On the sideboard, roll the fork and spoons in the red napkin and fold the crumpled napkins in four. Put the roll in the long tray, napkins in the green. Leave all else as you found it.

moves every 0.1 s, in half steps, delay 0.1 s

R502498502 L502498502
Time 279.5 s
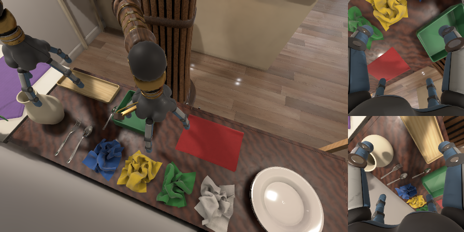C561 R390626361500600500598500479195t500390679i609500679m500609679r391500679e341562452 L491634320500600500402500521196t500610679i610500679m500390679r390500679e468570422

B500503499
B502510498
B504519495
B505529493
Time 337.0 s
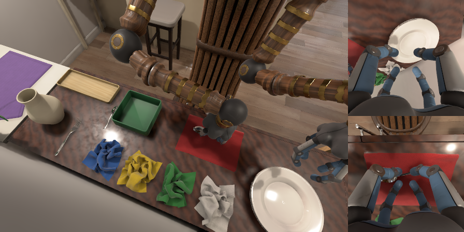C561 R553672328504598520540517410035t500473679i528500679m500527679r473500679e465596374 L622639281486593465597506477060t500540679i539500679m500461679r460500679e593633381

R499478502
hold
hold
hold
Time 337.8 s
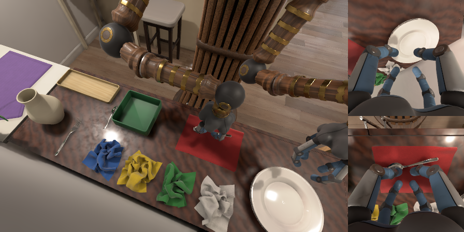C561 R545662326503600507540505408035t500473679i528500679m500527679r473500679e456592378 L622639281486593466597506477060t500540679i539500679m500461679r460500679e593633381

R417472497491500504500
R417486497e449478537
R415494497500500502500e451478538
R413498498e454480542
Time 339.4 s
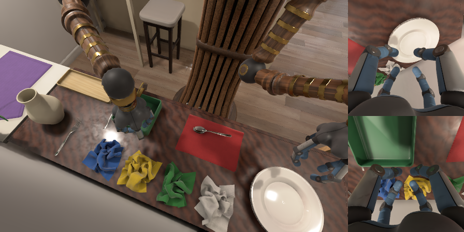C561 R467656323500600500540500408035t500473679i528500679m500527679r473500679e419574415 L622638281486593465597506477060t500540679i539500679m500461679r460500679e593633381

R415498497e486484520
R415498497e488484517
R418498499e491486514
R416496499e493486512
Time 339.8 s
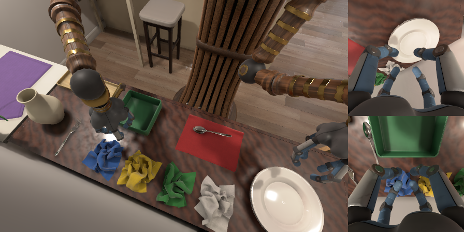C561 R450656323500600500540500408035t500473679i528500679m500527679r473500679e415571421 L622639281486593465597506477060t500540679i539500679m500461679r460500679e593633381

R415496497e494490508
R415496497e493488506
R416498499e494486501
R416498499e496488499
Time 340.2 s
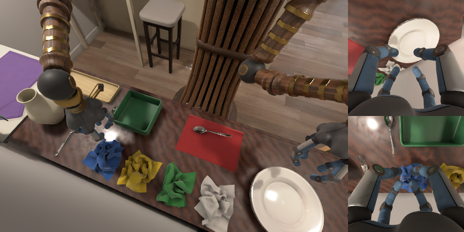C561 R428656322500600500540500408035t500473679i528500679m500527679r473500679e413568424 L622639281486593465597506477060t500540679i539500679m500461679r460500679e593633381

R418500499e499492494
R418502499e500494490
R418508501e501496487
R418514503e504500483
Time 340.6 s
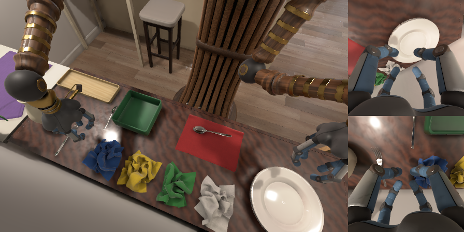C561 R411656321500600500540500408035t500473679i528500679m500527679r473500679e413565424 L622638281486593465597506477060t500540679i539500679m500461679r460500679e593633381

R424518501e506502480
R435518503e507506476
R447514502e508504480
R461512501
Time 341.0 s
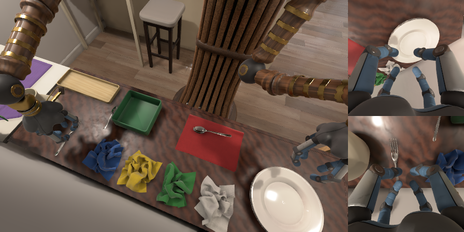C561 R391661322501600500540500408035t500473679i528500679m500527679r473500679e413566421 L622639281486593465597506477060t500540679i539500679m500461679r460500679e593633381

R474508502
R486502503
R497498503
R500498502
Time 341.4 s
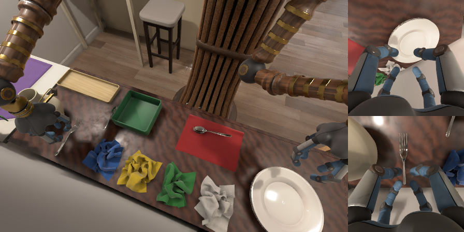C561 R384663322500600500540500408035t500473679i528500679m500527679r473500679e414566419 L622639281486593465597506477060t500540679i539500679m500461679r460500679e593633381

hold
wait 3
R504496501
R506496501
hold
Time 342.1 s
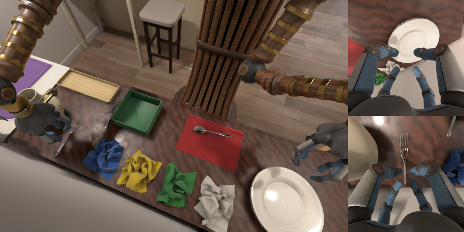C561 R384663322500600500540500408035t500473679i528500679m500527679r473500679e414566419 L622639281486593465597506477060t500540679i539500679m500461679r460500679e593633381

hold
hold
R502500501
R503506503
R501514506502500500500
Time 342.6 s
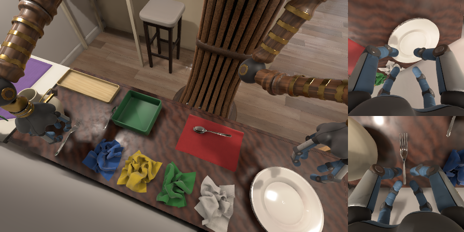C561 R384663322500600500540500408035t500473679i528500679m500527679r473500679e414566419 L622639281486593465597506477060t500540679i539500679m500461679r460500679e593633381

R500522508504500499500
R500530510504500499500t500503499i496500498m500495498r504500498
R500534510504498499500t500501500i499500500m500499500r500500501
R500528508t500502499i497500499m500496499r503500499
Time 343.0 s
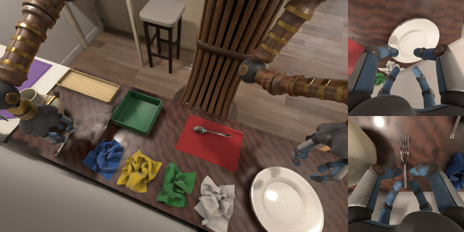C561 R383669323501600502540502408033t500473678i527500678m500527678r474500678e416569417 L622639281486593465597506477060t500540679i539500679m500461679r460500679e593633381

R501522506502500500500t500499501i501500501m500502501r499500501
R503520503
R502520501e508506484
R500520502
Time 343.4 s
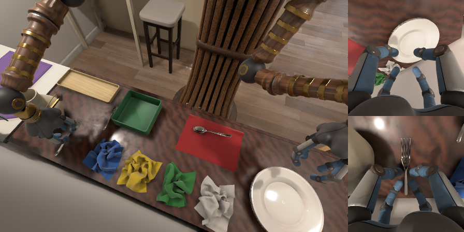C561 R383675324502600504540503409032t500474679i526500678m500526678r474500678e418572415 L622638281486593465597506477060t500540679i539500679m500461679r460500679e593633381

R502518501
R502516501
R502512501
R504506501
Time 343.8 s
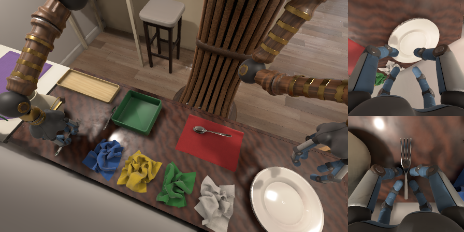C561 R383680324502600504540503409033t500474679i526500678m500527679r474500679e419574413 L622639281486593465597506477060t500540679i539500679m500461679r460500679e593633381

R504504501
Rr499501501
R504504501500500500500r498501501
hold
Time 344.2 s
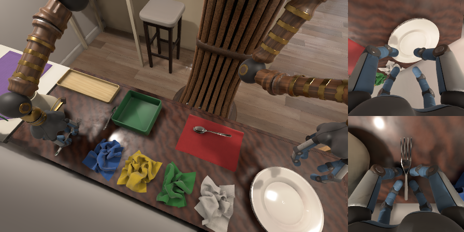C561 R383681324501600503540503409033t500474679i526500679m500526678r475499678e420574413 L622639281486593465597506477060t500540679i539500679m500461679r460500679e593633381

hold
Rt500505500i496500501m499497501r503501501
hold
Rt500506500i495500500m499496501r504501501
Rt500506500i494500499m500495500r505501500
Rt500506500i494500500m500495500r505501500
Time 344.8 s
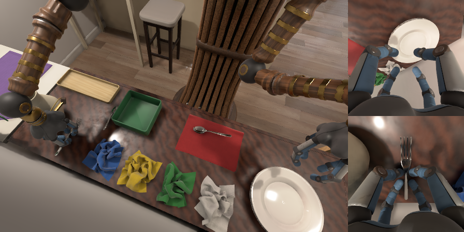C561 R383681324501600503540502409025t500479679i523500679m500523679r478499679e419574413 L622639281486593465597506477060t500540679i539500679m500461679r460500679e593633381

Rt500506500i494500500m500495500r505501500
Rt500506499i494500499m500495500r505501500
Rt500501499i494500499m499500500r505500500
Rt500502499i497499499m500498499r501500499
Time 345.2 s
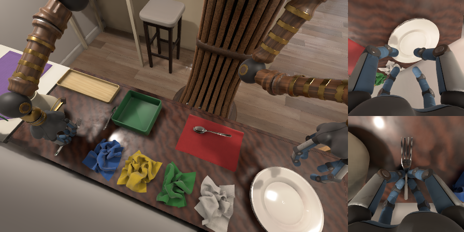C561 R383681324501600503540502409013t500485680i517501680m500518679r483500679e419574413 L622639281486593465597506477060t500540679i539500679m500461679r460500679e593633381

Rt500505497i493499496m500494497r505500497
Rt500508496i490499494m500490495r508500495
hold
Ri492498496r506502497
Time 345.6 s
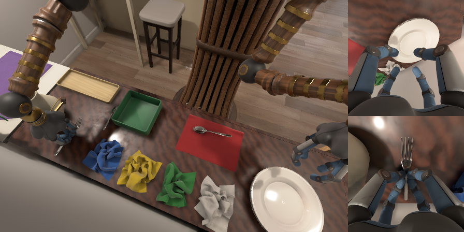C561 R383681324501600503540503409009t500486679i515502678m501515678r486499677e420574413 L622639281486593465597506477060t500540679i539500679m500461679r460500679e593633381

Ri492497496m498493497
Ri492496496
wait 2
R505496503
R505492503m497494496
R502486501
R502480501
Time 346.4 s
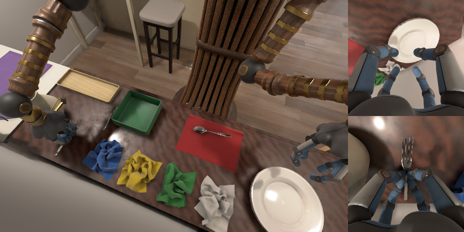C561 R383681324501600504540503409009t500487679i515502679m501515678r486499677e419574413 L622639281486593465597506477060t500540679i539500679m500461679r460500679e593633381

R502478501i492495495m497495498r505503497
R502480501
R502480501i491494495m498498499
R502484501
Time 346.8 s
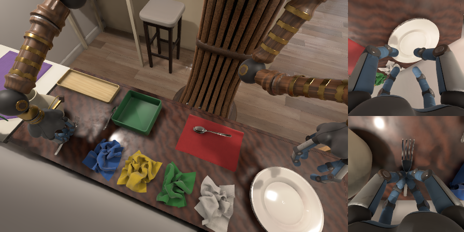C561 R383677324501600503540503409006t500487678i514502678m500512676r488500677e418573415 L622638281486593465597506477060t500540679i539500679m500461679r460500679e593633381

R502490501i495501498m500496498r504499498
hold
R502496501
Ri495500497m500496498
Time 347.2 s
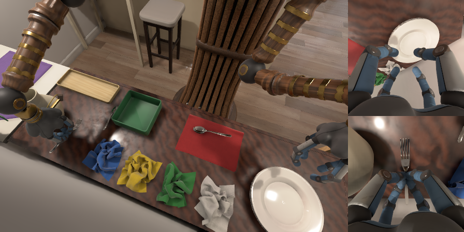C561 R383675324501600504540503409004t500489677i511500677m500512676r488500676e418572415 L622639281486593465597506477060t500540679i539500679m500461679r460500679e593633381

Rt500500502i501500502m500502503r498500503
Rt500502502i499500502m500500503r500500503
Rt500504501m500498502r502500502
Rt500506499i495500500m500495500r505499500
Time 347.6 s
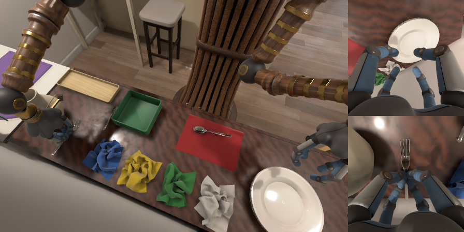C561 R383675324501600504540503409006t500489680i513500679m500514679r487501679e418572415 L622639281486593465597506477060t500540679i539500679m500461679r460500679e593633381

Ri494499499m500493499r507499499
Rt500504498i497499498m500496498r504499498
Rt500507497i492499496m500492496r508499496
Rt500508496
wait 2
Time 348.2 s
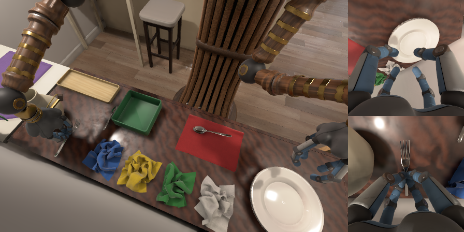C561 R383675324501600504540503409002t500490681i511501680m500512680r488501680e418572415 L622639281486593465597506477060t500540679i539500679m500461679r460500679e593633381

R502498501t500504497i496500497m500495497r505500497
R502500500498498500500t500500498i499500498m500498498r501500498
Rt500494499i504500499m500503499r496500499
R502498501499498502500t500498499i501500499m500500499r499500499
R502498500t500494499i505500499m500504499r495500499
R502500500498498500500t500497500i503500500m500503500r497500500
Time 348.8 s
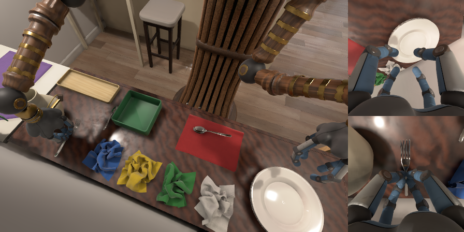C561 R383675324501600503541502409007t500486679i514501679m500514679r486500679e418572416 L622639281486593465597506477060t500540679i539500679m500461679r460500679e593633381

Rt500494500i506500500m500506500r494500500
R502500500498498500500t500497500i503499500m500504500r497500500
Rt500495500i505499500m500506500r495500500
R502500501498500500500t500497500m500504500r497500500
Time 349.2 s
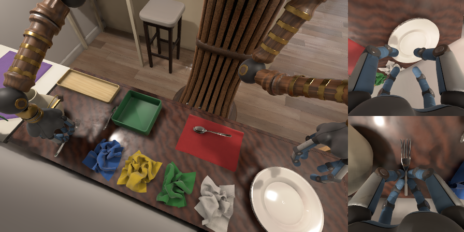C561 R383676324501600501543501410017t500481679i518500679m500518679r482500679e418573416 L622639281486593465597506477060t500540679i539500679m500461679r460500679e593633381

R502500501497498503500t500495500i506500500m500506500r494500500
R502502500m500504500e501498494
R502508501
R502514501
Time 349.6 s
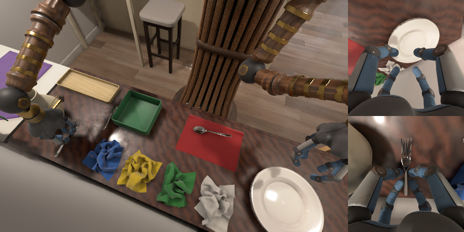C561 R383677323499600500544500410028t500476679i524500678m500524679r476500678e417573417 L622638281486593465597506477060t500540679i539500679m500461679r460500679e593633381

R502516501
R502510500
R502506501
hold
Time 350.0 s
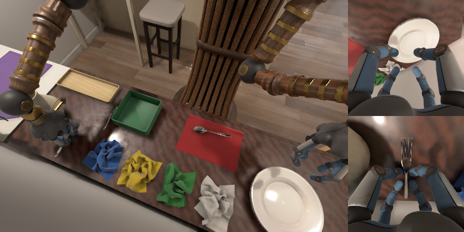C561 R382680323500600500544500410030t500475679i525500679m500525679r475500679e419574416 L622639281486593465597506477060t500540679i539500679m500461679r460500679e593633381

hold
R504500501
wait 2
Rt500504500i497500500m500497500r503500500
Rt500505500i496500500m500495500r505500500
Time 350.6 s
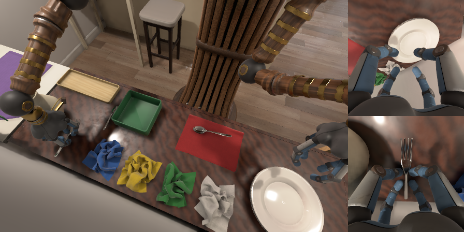C561 R383681323499600500544500410029t500476679i525500679m500525679r475500679e419574415 L622639281486593465597506477060t500540679i539500679m500461679r460500679e593633381

Rt500505500i496500500
Rt500505500i495500500m500495500r505500500
Rt500505500i496500500m500495500r505500500
Rt500505500i495500500m500495500r505500500
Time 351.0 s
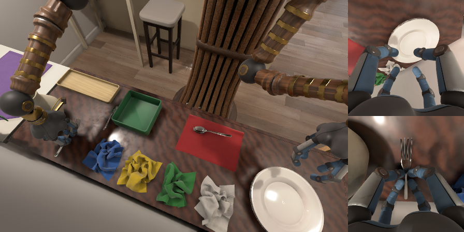C561 R383681323499600500544500410017t500482679i520500679m500519679r480500679e419574415 L622639281486593465597506477060t500540679i539500679m500461679r460500679e593633381

R502500501t500505500i495500500m500495500r505500500
Rt500501500i495500500m500500499r501500500
Ri494500499m500501499
Rt500503499i498499499m500497499r503500499
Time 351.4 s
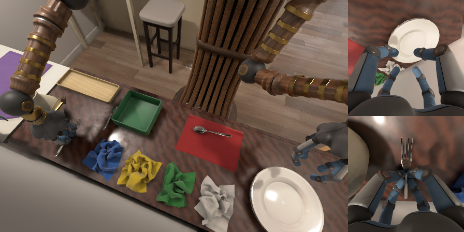C561 R383681323499600500544500410013t500484680i517501680m500517679r483500680e419574415 L622639281486593465597506477060t500540679i539500679m500461679r460500679e593633381

Rt500505498i497499498m500495499r506500498
hold
Ri496499498m499495498
Rr503501498
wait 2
R502496501
R502490501
